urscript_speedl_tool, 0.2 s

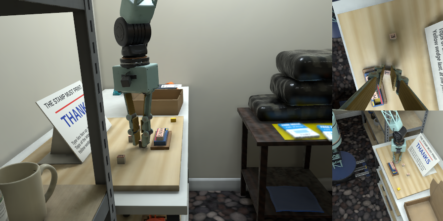R -100 345 879, 0 100 0, -90 0 43, 21. Base. Camera 400, -1 28 96, 100 5 0

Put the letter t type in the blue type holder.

speedl(in_tool([0.000, 0.000, -0.019, 0.00, 0.00, 0.04]), a=5)
rq_move(255)
set_base([0.000, 0.000, 0.00])
